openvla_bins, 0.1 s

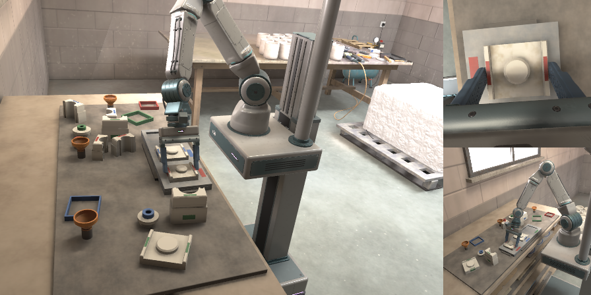R -120 58 1092, 5 100 6, -93 7 -35, 83. Base. Camera 614, 10 -89 -45

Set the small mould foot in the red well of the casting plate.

128 128 128 128 128 128 168 128 128 128
